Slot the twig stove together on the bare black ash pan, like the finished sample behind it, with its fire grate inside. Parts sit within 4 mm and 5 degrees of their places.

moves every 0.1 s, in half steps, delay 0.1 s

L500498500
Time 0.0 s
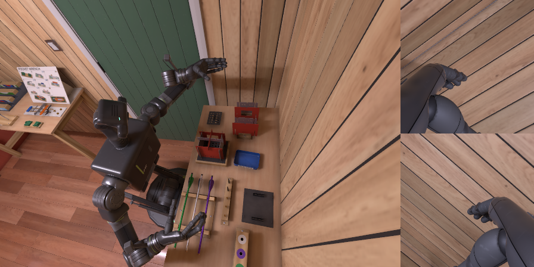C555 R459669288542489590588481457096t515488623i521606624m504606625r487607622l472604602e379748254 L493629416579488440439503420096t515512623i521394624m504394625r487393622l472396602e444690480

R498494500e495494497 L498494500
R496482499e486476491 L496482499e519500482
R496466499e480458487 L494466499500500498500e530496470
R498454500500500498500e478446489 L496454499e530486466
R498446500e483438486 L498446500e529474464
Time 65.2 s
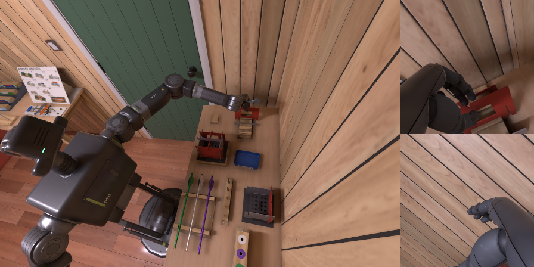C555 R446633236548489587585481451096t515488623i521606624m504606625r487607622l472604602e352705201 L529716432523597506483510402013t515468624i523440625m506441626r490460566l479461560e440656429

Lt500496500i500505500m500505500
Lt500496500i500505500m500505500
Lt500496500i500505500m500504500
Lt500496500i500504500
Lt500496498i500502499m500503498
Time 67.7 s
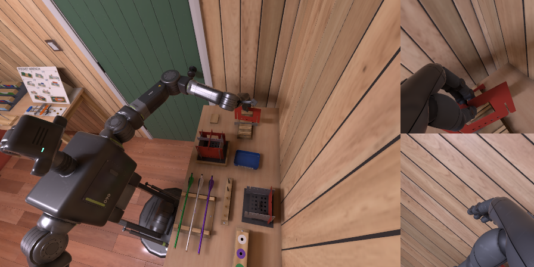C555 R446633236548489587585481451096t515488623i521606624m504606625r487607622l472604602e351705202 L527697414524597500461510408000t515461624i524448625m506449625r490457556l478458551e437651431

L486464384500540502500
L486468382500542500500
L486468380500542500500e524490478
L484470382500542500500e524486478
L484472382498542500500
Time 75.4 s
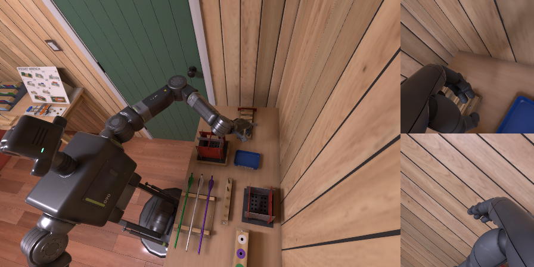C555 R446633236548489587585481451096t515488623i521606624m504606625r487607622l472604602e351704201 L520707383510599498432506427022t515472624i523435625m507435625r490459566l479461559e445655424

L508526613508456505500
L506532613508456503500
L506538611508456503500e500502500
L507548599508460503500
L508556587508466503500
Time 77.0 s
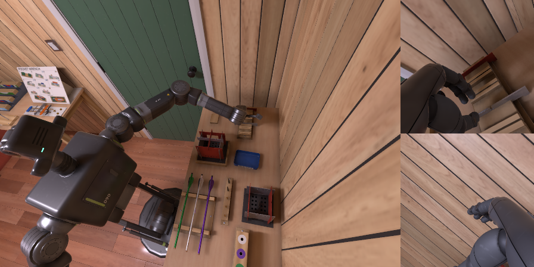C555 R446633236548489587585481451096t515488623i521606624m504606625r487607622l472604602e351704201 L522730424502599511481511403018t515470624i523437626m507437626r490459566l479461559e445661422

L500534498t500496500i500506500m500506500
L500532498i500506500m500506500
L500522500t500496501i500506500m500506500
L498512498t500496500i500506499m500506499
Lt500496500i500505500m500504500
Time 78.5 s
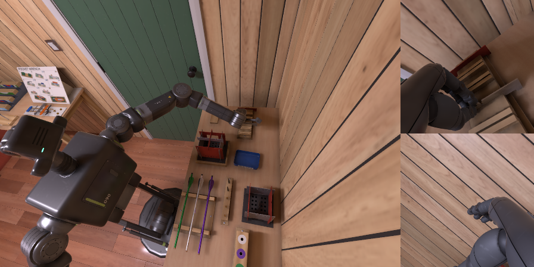C555 R446634236548489587585481451096t515488623i521606624m504606625r487607622l472604602e351704201 L522736424503599511480511403000t515460624i523450626m506450625r490459561l479460555e446664421

L498460500i496518491m499516490r500500497l500500498
L498476500
Lt505467482r499499497l500499498
L500498498
hold
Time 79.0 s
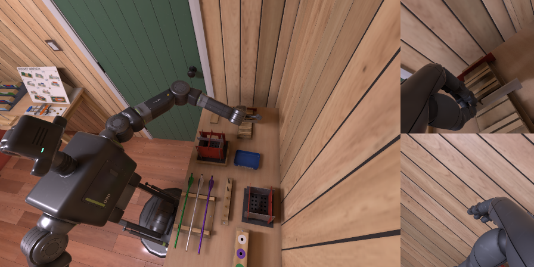C555 R446633236548489587585481451096t515488623i521606624m504606625r487607622l472604602e351704201 L522730424503599511480511403000t515460624i523450626m506450625r490459557l479459552e445662422

L499486488500504500500t504473487i497514493m499513492r500499499l500499499
L498464474500510500500t503478491i497512495m499510494
L501446448500518500500t502482493i497509496m499509495r500499499e497476506
L501440420498530500500t502484494i496506498m500508496r500499499
L501444398498538500500t502486495m501507496
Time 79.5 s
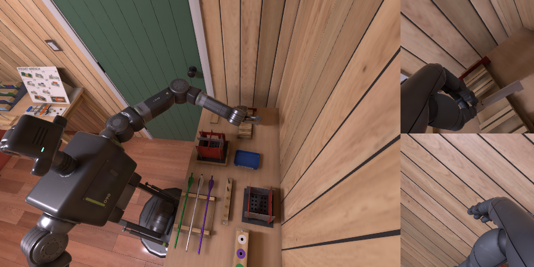C555 R446633236548489587585481451096t515488623i521606624m504606625r487607622l472604602e351704202 L523722417504599510471511405000t514461624i524450625m505449625r490458556l478458551e445659423

L502450388500542500500t502488496i497506498m501506497
L504454384500544500500t502489496m500505497
L504460382498546500500i498506498m499505498
L504462382498544500500t501490497i499505498e522488476
L502464380498544500500m499504498e525486472
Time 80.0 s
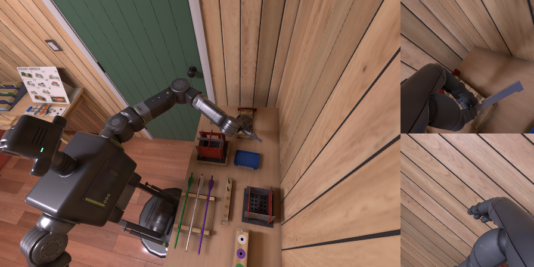C555 R446634236548489587585481451096t515488623i521606624m504606625r487607622l472604602e351704202 L524711387507599507437510423000t515462624i523450626m506449625r490457556l478458551e448657420

L502466382498544498500e527490466
L502468382498546498500i500502499m500504498
L502470380498548500500
L502472380498546500500
L503476378498546500500t503489497
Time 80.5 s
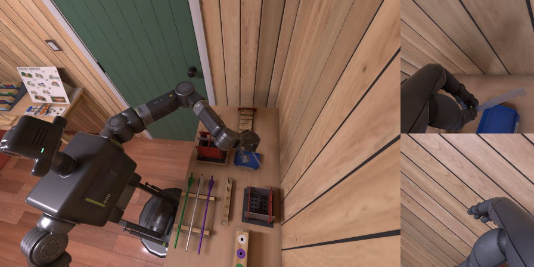C555 R446634235548489587585481451096t515488623i521606624m504606625r487607622l472604602e351704201 L526703356510599503411510455000t514463625i524452625m506449626r490457556l478458551e455654412

L503478378498546500500i499501500e529492446
L505482378498548500500e527492444
L504486380498546498500e525494442
L502494384498546498500e523498440
L501502394498542500500
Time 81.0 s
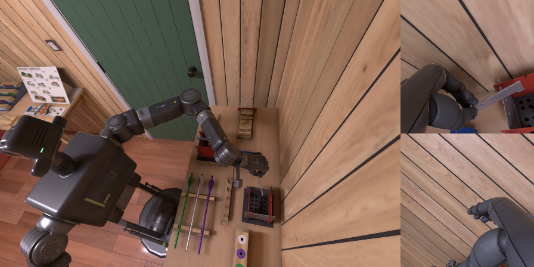C555 R446634235548489587585481451096t515488623i521606624m504606625r487607622l472604602e351704202 L528699324510599498401510495000t515462625i524450626m506449626r490457556l478458551e462653397

L501514414498534500500
L501528446496520500500
L500528478498510498500
L498514496
L498502502
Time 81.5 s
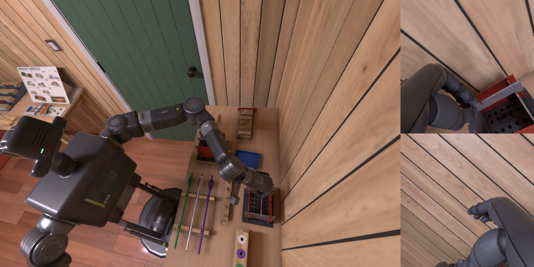C555 R446634235548489587585481451096t515488623i521606624m504606625r487607622l472604602e351704202 L529704307510599495402510517000t515462625i524450626m506449626r490457556l478458551e466656387

L498498502498500500500
hold
hold
L498504504500500504500
L498508504499500506500
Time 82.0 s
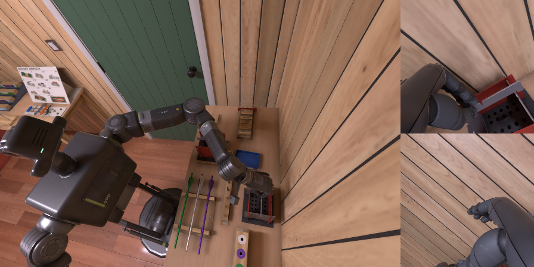C555 R446634235548489587585481451096t515488623i521606624m504606625r487607622l472604602e351704202 L529704307510599494402510517000t515462625i524450626m506449626r490457556l478458551e466656387

L498514504
L498516502
L498518502
L498518502
L498516502
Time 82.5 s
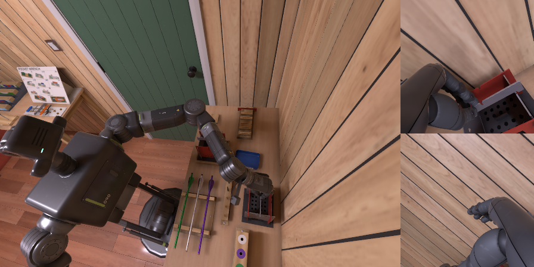C555 R446634235548489587585481451096t515488623i521606624m504606625r487607622l472604602e351704202 L528709308507600494402508517000t515462625i524450626m506449626r490457556l478458551e465658386

L498512502
L498506502
hold
hold
hold
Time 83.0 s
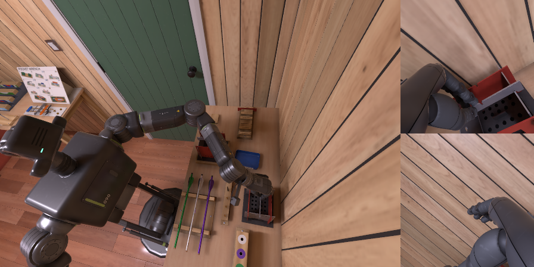C555 R446634235548489587585481451096t515488623i521606624m504606625r487607622l472604602e351704202 L528711308507600494402508517000t515462625i524450626m506449626r490457556l478458551e465660386

Lt501493498m500503499
L498498502t500497499i500501499m500501499
Lt500501500i500499500m500499500
Lt500501500i500498500
L500496502t500501499i501494501m500498500
L500492502t500501500i500495501m500497500
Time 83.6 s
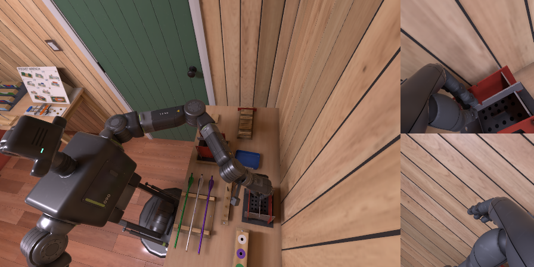C555 R446634235548489587585481451096t515488623i521606624m504606625r487607622l472604602e351704202 L528711308507600494402508517000t515465625i523450625m507448626r490457556l478458551e465660386

L500472504500498500500t501505500i501490500m500492500r500501501l500501501
L499452510500496500500t501510500i500486499m500488500r500501502l500500503e501470508
L499450540500488500500t500508500i500487499r500500505l500501504e496472528
L498462574502478500500t500503500m500494500r500501504l501502506e488478549
L499480606502468500500t500499500r500502507
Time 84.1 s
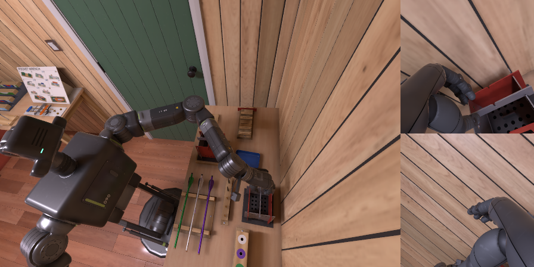C555 R446634235548489587585481451096t515488623i521606624m504606625r487607622l472604602e351704202 L528703313507600495401508511023t515473625i523436625m507436625r490458559l478459554e465655389

L499490622502464500500i501500500r500501505l500501502
L499500630502462502500r500500504l500500502
L499504628502460502500r500500502
L499506626502460500500e466492563
L499510626502460500500l501501501
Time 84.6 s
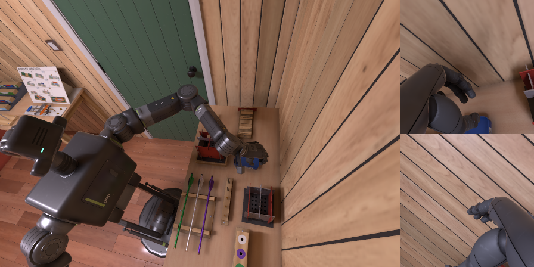C555 R446634235548489587585481451096t515488623i521606624m504606625r487607622l472604602e351704202 L528702344508600498403507478022t515472625i524435625m507435625r490460566l478460559e458655406

L499512626502460500500
L499514624502462500500
L499516628502462500500
L499516624502462500500
L499518624502462500500e471496534
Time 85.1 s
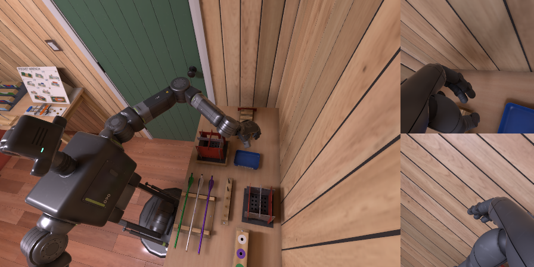C555 R446634236548489587585481451096t515488623i521606624m504606625r487607622l472604602e351704202 L527706378508600502416508446022t515472625i524435625m507435625r490460566l479461560e449654420

L501520623504462500500e473498528
L501522625504462500500e476502524
L499524622502462500500e482498519
L499526622502462500500e485502515
L500526620502462500500e489506509
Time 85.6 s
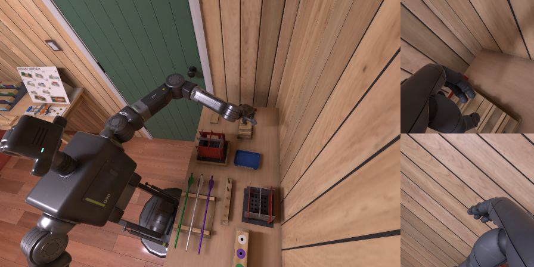C555 R446634236548489587585481451096t515488623i521606624m504606625r487607622l472604602e351704202 L527712411506600506440509421022t515472625i524435625m507435625r490460566l479461560e442654427

L499530622502462500500e496508504
L500534620502462500500
L500538618504462500500
L501542606504466498500
L499546584502474498500
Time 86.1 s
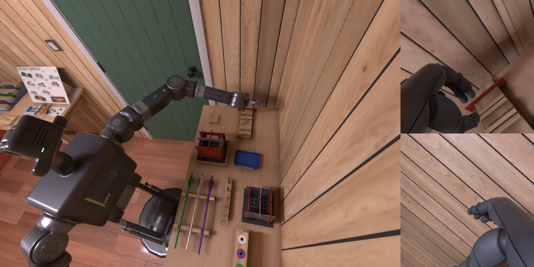C555 R446633236548489587585481451096t515488623i521606624m504606625r487607622l472604602e351704201 L527722443502600509470510405022t515472625i524435625m507435625r490460566l479461560e441657427

L499542554502482500500
L500526524
L499508506
hold
L498496498500500498500
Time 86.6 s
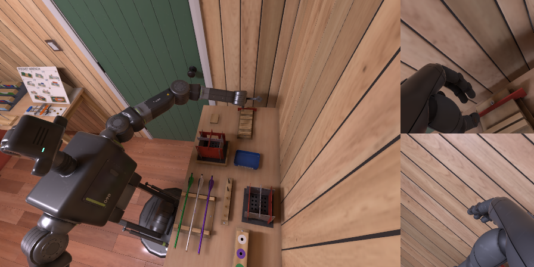C555 R446633236548489587585481451096t515488623i521606624m504606625r487607622l472604602e351704201 L527729453501599510480510403022t515472625i524435625m507435625r490460566l479461560e445661423

hold
hold
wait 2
L498498496
hold
hold
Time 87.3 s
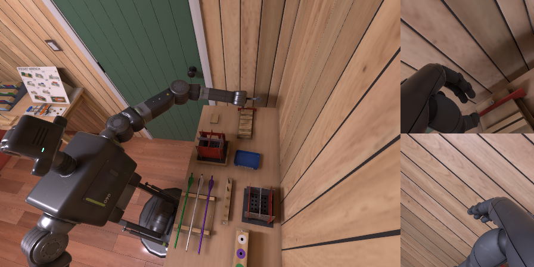C555 R446633236548489587585481451096t515488623i521606624m504606625r487607622l472604602e351704201 L527729453502599510480510402022t515472625i524435625m507435625r490460566l479461560e444661423

L500496498
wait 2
L502508496t500494500i500505500m500505500
L504518496
L502530496t500494500i500505500m500505500
L500532498t500494500i500505500m500505500
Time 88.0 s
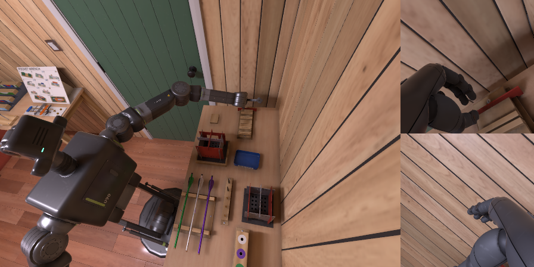C555 R446633236548489587585481451096t515488623i521606624m504606625r487607622l472604602e351704201 L528732452502599510480510402013t515467625i524439625m507439625r490460566l479461560e445662422

L498526498t500495500i500505500m500505500
L500516498t500494500i500506500m500506500
L498506498t500494500i499506500m500506500
Lt500497500m500503500
Lt501490496i498505498m499504497r500500499l500500499
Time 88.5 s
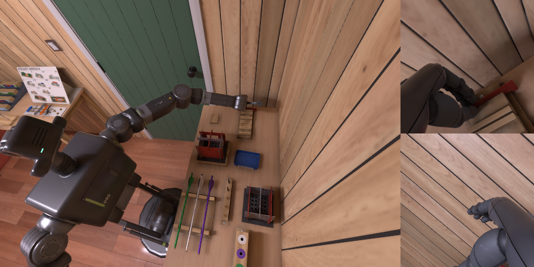C555 R446633235548489587585481451096t515488623i521606624m504606625r487607622l472604602e351704201 L528737452502599510480510402000t515460625i524446626m507446626r490460566l479461560e447665420

Lt502477489i497511494m499511493r500500497l500500497
Lt505465480i496516491m498516490l501500497
Lr500500497
Lt505467482i497517492m497516491r500500497l501499497
L498500504r500500497
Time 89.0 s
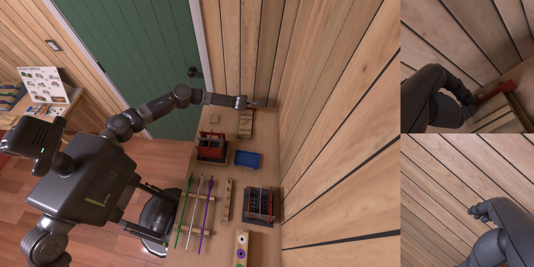C555 R446634235548489587585481451096t515488623i521606624m504606625r487607622l472604602e351704201 L528737452502599510480510402000t515458624i520447625m508447625r490460563l479461557e447665420

L498490502r500500497l500500498
L500478500i492514494r500500497l500500498
L500462500
L500454500
L498466500i492515493r499499498l500499498
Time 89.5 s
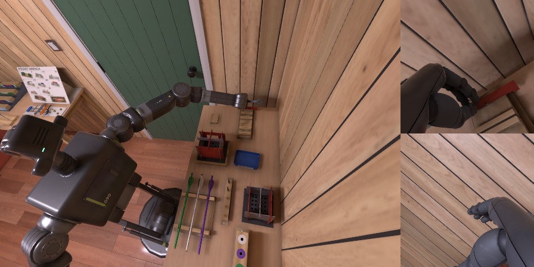C555 R446633236548489587585481451096t515488623i521606624m504606625r487607622l472604602e351704201 L528732452502599510481510402000t516458624i528449625m508447625r491460559l479460553e446664421

hold
L498494500
Lm497517490r500498499l500499499
L498492496t504469484i492512494m497515491e498490502
L498476478t503476489i493509496m498512494
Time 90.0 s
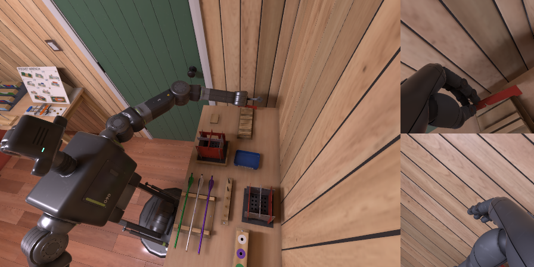C555 R446633236548489587585481451096t515488623i521606624m504606625r487607622l472604602e351704201 L528730452502599510480510402000t515458624i528449625m507446625r490458556l478459551e445662422

L496456455500500498500t504480492i495508496m499510495r500499499
L495446423t504484494i498508497m499508496
L492446403500498500500t503486495i498507497m499507496
L492450383t503488496i498506498m500506497
L492456379500498500500t503489496i498506498e520488480
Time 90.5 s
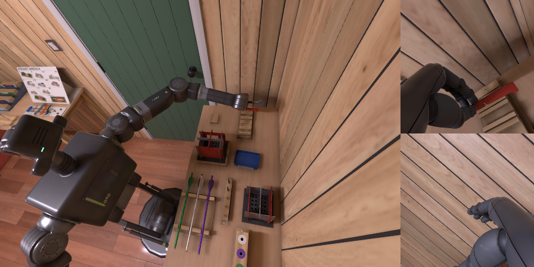C555 R446633236548489587585481451096t515488623i521606624m504606625r487607622l472604602e351704202 L527719436503599510481511402000t515459624i524447625m506447625r490457556l478459551e444658424

L491460375498498500500i499505498m499505498e527488472
L491462377498498500500t502490497e531492465
L491464373500498500500m499504498e536494455
L491466373500496500500t502491497
L491468373i498504498
